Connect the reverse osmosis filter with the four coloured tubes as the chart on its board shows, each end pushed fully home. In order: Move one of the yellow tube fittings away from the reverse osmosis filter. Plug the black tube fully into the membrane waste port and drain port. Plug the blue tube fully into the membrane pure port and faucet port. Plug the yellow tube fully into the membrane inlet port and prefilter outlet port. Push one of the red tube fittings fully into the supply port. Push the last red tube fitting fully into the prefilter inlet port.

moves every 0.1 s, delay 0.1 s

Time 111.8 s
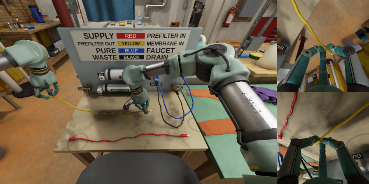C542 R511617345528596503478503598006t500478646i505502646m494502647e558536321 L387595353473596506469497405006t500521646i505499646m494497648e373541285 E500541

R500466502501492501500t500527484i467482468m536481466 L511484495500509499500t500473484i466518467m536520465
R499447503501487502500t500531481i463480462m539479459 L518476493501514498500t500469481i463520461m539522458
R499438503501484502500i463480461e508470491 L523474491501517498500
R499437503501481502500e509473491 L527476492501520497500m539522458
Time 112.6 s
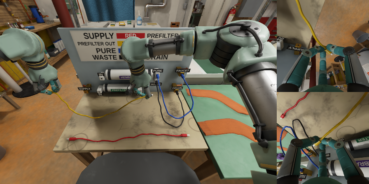C542 R510588348521597513447500585004t500479645i504501646m495502647e564521317 L400584351481597516438501421004t500520645i504499646m495497647e372537284 E500541

R497489501502476502500 L537496498501521497500
R497495500502476503500 L537497499501521497500
R497499500502476503500 L538498499501521497500
R497502500501476503500 L538499499501520497500
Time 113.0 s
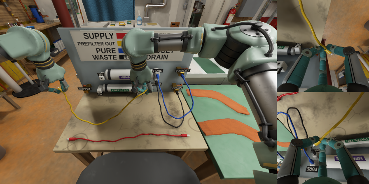C542 R508585349514597520425497566004t500479645i504501646m495502647e568524317 L413583350489597520421504438004t500520645i504499646m495497647e374538286 E500541

R497503500501476502500 L539500499501521497500
R497504500501476502500 L538500499501521497500
R497504500501475503500e512530506 L538500499501521497500
R497505501501475503500 L537500500501520497500
